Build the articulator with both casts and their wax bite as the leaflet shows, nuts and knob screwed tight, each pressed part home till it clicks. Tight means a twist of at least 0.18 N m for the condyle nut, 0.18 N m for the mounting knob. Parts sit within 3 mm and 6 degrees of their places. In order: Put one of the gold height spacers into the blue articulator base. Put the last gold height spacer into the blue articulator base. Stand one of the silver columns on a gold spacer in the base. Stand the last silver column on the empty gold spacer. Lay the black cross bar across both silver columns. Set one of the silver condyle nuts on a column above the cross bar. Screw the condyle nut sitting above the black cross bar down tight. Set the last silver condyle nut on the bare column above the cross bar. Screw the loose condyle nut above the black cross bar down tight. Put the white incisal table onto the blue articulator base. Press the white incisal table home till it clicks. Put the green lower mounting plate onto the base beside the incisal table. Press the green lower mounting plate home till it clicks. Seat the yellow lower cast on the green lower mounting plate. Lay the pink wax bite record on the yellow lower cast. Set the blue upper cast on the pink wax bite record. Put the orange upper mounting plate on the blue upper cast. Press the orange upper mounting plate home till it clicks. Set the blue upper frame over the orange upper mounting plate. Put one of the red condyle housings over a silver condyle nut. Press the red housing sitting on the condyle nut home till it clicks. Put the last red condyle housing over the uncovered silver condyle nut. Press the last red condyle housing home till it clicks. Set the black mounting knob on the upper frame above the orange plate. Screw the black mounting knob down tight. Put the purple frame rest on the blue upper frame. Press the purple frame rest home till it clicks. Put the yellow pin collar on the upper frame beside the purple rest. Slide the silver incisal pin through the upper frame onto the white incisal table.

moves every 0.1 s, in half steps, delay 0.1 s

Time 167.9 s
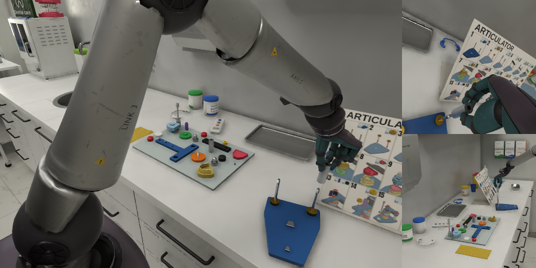C528 R578589381500600500589500546013t515534624i524562625m507562625r489543556l478542550e489493326

R497500500
R496500501
hold
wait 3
R497516497500500497500
R495532494501500492500
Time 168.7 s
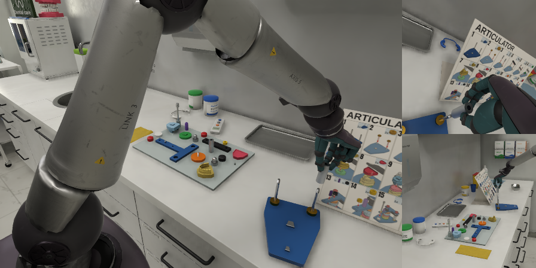C528 R578589381500600500589500546013t515534624i524562625m507562625r489543556l478542550e489493327

R495542494
R495540497
R497546497
R499558499t501505499m499496498
R499570499
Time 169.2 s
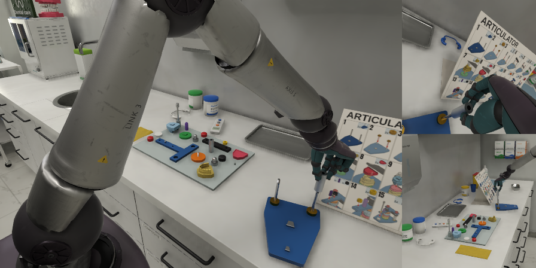C528 R578598381504600500589496546013t515533624i524562625m506562625r489543556l478542550e492494330

R497576500
R499576499
R499574499
R499558499
R499540499t500506498i499497499
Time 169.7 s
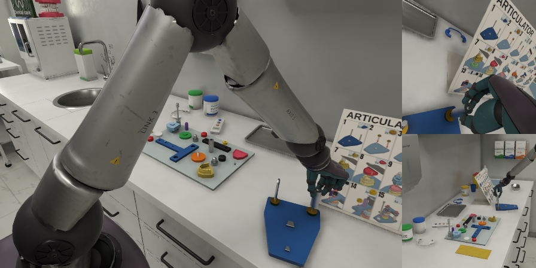C528 R578613381503600500589497546013t515533624i524562625m506561624r489543556l478542550e498500335

hold
hold
Rt499503500i500498500m500498500r500500501l500500501
Rr500499502l501499502
Rt499504499
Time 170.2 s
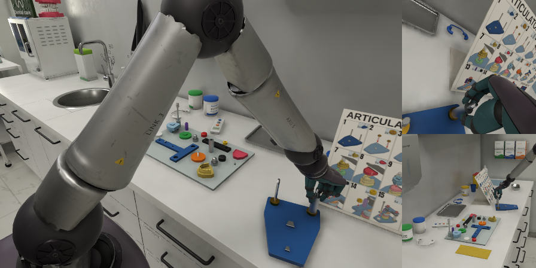C528 R578616381504600500589497546014t515533624i524562625m506561625r490543557l478542551e499501336

hold
Rt500503499m500498499
Rt500501500i500499500m500499500
Rt500499500i500501500m500501500l500500499
Rt500497500i500504500m500503500
Rt500495500i500506500m500505500
Rt500492500i500508500m500508500r500500502l501498502
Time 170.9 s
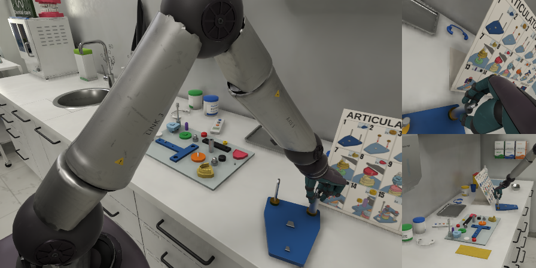C528 R578616381504600500589497546018t514531624i524564625m506563625r490542558l478541552e499501336

Ri500504500m500505500r500500504l501499505
Rr500500504l500499505
R499492499r500500503
R499462499t501500500r500500502l500500502
R494428505r500500502
